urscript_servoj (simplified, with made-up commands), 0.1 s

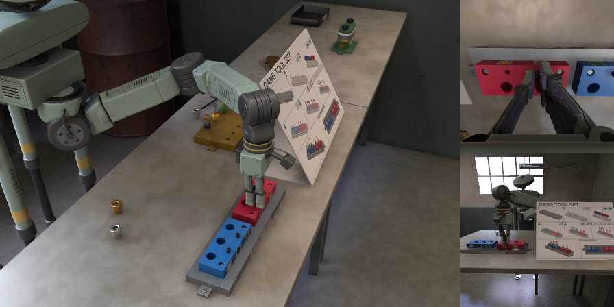R joints -44 106 82 86 74 99 -44, 775 -5 66, 0 0 -100, 0 -100 0, 8. Torso joints 570. Base. Camera 1067 -794 767, -34 75 -56, 91 41 -1
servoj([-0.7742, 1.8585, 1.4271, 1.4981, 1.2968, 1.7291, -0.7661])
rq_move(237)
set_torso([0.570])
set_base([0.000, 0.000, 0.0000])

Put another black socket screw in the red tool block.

servoj([-0.7733, 1.8565, 1.4259, 1.4917, 1.2911, 1.7320, -0.7622])
rq_move(213)
set_base([0.000, 0.000, -0.0001])
